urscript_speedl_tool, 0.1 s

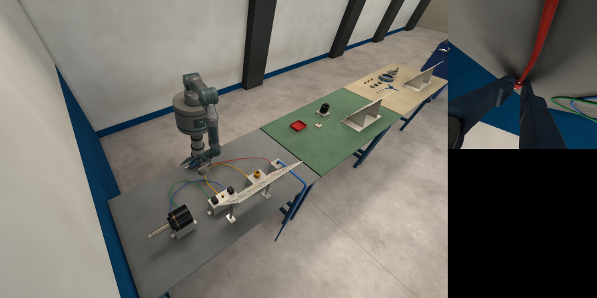R -230 1177 944, -76 64 -13, 16 0 -99, 15. Base. Camera 1196, 1 72 70, 100 -2 0

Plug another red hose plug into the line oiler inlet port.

speedl(in_tool([-0.049, 0.009, -0.124, -0.23, 0.00, -0.20]), a=5)
rq_move(255)
set_base([0.000, 0.000, 0.00])
